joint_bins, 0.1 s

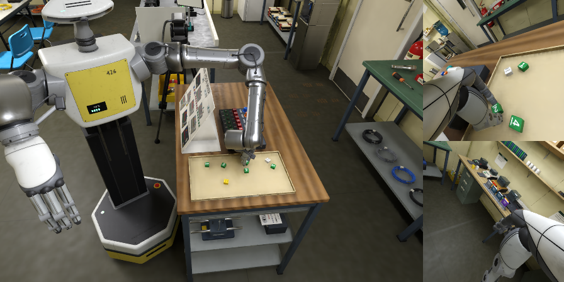R joints 79 66 -37 102 -107 98 -133, 606 -222 423, 0 0 -100, 100 0 0, 104, tips 9 -10 133, 25 112 135, 7 113 135, -11 113 131. L joints 71 73 -98 99 -110 89 -25, 485 455 21, 0 0 -100, 31 -95 0, 9, tips 15 -32 134, 17 -66 136, 7 -47 80, -11 -43 72. Torso joints 787. Base. Camera 1033 -152 899, -59 43 -69, 57 82 3

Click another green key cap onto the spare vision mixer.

128 128 128 128 128 128 128 255 128 128 128 128 128 128 128 128 128 128 128 128 128 128 128 128 128 128 128 0 127 127 126 128 130 127 128 128 128 128 128 128 128 128 128 128
